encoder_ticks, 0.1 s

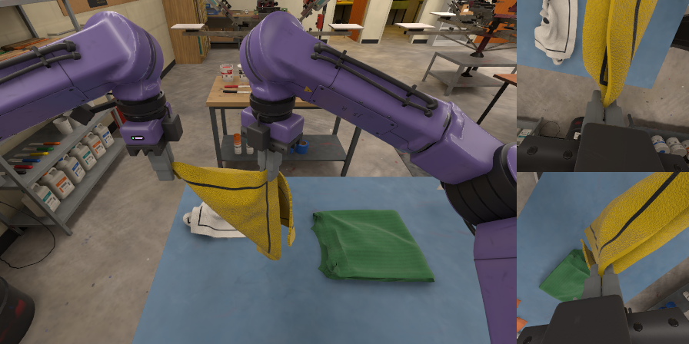R joints 111 17 101 82 -16 -141 -18, 465 -21 1275, 0 0 -100, 60 80 0, 5. L joints 130 43 78 97 -14 -128 11, 464 177 1276, 0 0 -100, -100 -1 0, 7. Torso joints 840. Base. Head 0 41. Camera 134 0 1564, 75 0 -66, 0 -100 0
3312,2247,3203,2985,1864,441,1848,5,3523,2538,2937,3146,1893,588,2168,7,840,0,0,2048,2048,2517

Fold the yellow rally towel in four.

3304,2246,3211,2988,1864,431,1740,7,3522,2539,2938,3147,1891,589,2167,6,841,0,0,2048,2049,2518
